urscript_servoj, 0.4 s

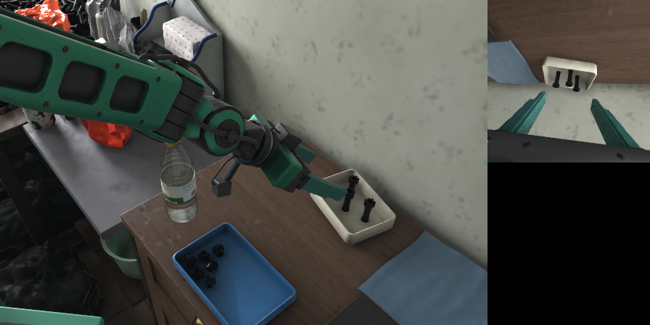R joints -62 17 -7 120 17 -2 19, 719 425 138, 64 38 -67, -51 86 0, 90. Camera 636 -154 720, -7 71 -70, 99 10 0
servoj([-1.0852, 0.3009, -0.1168, 2.0977, 0.3049, -0.0427, 0.3373])
rq_move(75)

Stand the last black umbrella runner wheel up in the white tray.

servoj([-1.0873, 0.2941, -0.1152, 2.0985, 0.3086, -0.0363, 0.3374])
